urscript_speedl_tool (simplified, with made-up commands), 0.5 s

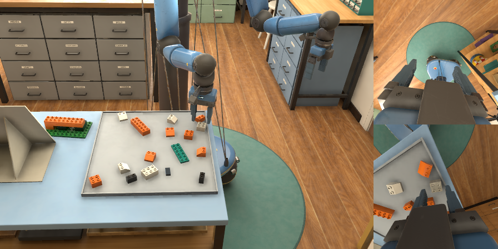R 72 778 1071, 0 100 0, 97 0 -25, 47. L 561 715 1330, 0 100 0, -74 0 -67, 94. Base. Camera 1698, 1 60 80, 100 -2 0

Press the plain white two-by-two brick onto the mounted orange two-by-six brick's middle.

right: speedl(in_tool([0.002, 0.002, 0.051, 0.00, 0.00, -0.02]), a=5)
right: rq_move(126)
left: speedl(in_tool([0.000, 0.000, 0.000, 0.00, 0.00, 0.00]), a=5)
left: rq_move(0)
set_base([0.000, 0.000, 0.000])
